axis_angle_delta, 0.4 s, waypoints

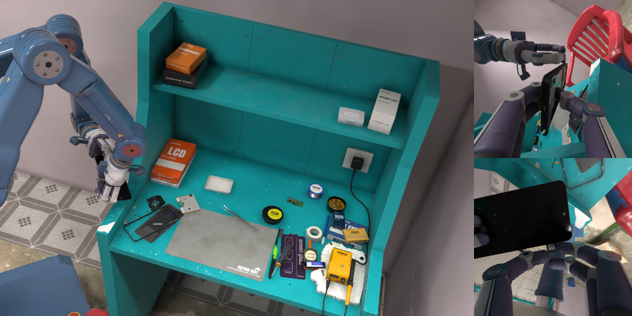R 367 -140 150, -35 25 -90, -18 -96 -20, 3, tips 0 -14 130, 12 11 132, -12 1 129. L 423 -54 155, 3 -100 -1, -38 0 -93, 0, tips 0 7 145, 12 -6 146, -12 -6 146. Camera 145 -1153 1218, 40 62 -67, 87 -48 8

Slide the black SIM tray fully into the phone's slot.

right gripper: 2.9; thumb: 0.0 -1.0 -0.1; index: 0.0 1.3 -0.1; middle: 0.0 2.0 0.1
left position: 0.0 0.0 0.0; rotation: -0.90 0.18 -0.41 0.2; thumb: 0.0 -1.7 -0.9; index: 0.0 1.7 -0.9; middle: 0.0 1.5 -0.7
